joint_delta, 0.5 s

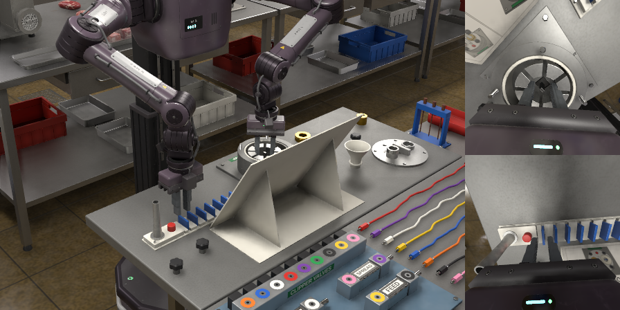R joints 94 57 -125 95 -59 -1 127, 459 -337 67, 1 0 -100, -1 100 0, 21. L joints 86 18 -116 103 -65 -10 -51, 381 41 61, 0 0 -100, -70 -71 0, 32. Torso joints 847. Base. Camera 1596 -1192 1013, -65 59 -49, 67 75 1

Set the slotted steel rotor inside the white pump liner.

R500500500500499500500500 L500498501499499502501487
